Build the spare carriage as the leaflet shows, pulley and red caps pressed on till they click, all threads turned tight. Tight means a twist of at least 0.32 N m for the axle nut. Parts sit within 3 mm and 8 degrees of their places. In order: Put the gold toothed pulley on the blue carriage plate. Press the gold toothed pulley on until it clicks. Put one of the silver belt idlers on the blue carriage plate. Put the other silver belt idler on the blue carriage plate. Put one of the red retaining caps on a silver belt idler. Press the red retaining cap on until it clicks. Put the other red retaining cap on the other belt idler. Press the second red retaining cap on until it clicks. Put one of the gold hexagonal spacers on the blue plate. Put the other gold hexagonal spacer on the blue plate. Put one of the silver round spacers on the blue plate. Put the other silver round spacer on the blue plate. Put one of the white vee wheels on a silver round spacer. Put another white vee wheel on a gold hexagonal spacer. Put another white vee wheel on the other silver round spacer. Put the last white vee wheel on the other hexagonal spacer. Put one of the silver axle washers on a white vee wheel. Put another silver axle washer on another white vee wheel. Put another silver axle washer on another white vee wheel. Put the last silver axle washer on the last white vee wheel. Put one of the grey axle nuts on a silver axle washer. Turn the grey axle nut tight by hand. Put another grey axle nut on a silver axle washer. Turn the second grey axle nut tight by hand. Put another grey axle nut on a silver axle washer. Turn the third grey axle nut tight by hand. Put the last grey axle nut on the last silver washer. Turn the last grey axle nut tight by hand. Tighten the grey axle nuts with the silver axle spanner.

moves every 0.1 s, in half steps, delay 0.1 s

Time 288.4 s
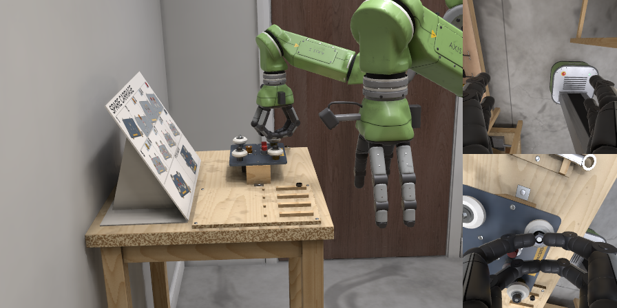C518 R524613628500600500598500521007t518488629i518511629m482506627r482494626e596563602 L550586450500600500501500600126t518574647i518426647m482426647r482574647e614550484

R484496504502616500500t500507496i500488493m500493496r500507496
R484498506502616500500i500489494m500494497r500506497
R487498509500616500500t500506496
R489496513500616500500
R494498517500616500500i500489494m500495497
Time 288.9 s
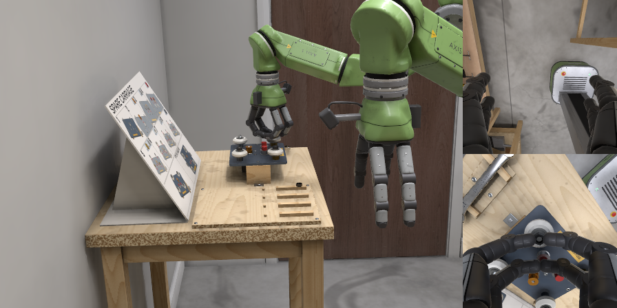C518 R520613629500600500574500432008t518488630i518512630m482506627r482494627e591565603 L550586450500600500501500600126t518574647i518426647m482426647r482574647e614550484

R496498517500616500500r500505497
R500496518500614500500t501506497i500490494
R504496518500616500500
R508498517500616500500
R510498515500616500500
